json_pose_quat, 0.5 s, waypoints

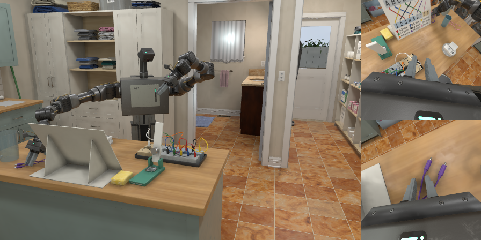R 669 -687 16, 45 -38 -81, -65 -76 0, 23. L 606 36 366, 15 -72 -67, -98 -20 0, 22. Base. Camera 2258 -194 631, -95 20 -25, 21 98 0
{"right": {"position": [0.669, -0.687, 0.016], "rotation": [0.107, 0.892, -0.331, 0.290], "gripper": 0.023}, "left": {"position": [0.606, 0.036, 0.366], "rotation": [0.255, 0.710, -0.577, 0.312], "gripper": 0.022}, "base": [0.000, 0.000, 0.000]}

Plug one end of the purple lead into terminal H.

{"right": {"position": [0.670, -0.686, 0.013], "rotation": [0.107, 0.892, -0.331, 0.289], "gripper": 0.015}, "left": {"position": [0.607, 0.035, 0.365]}}
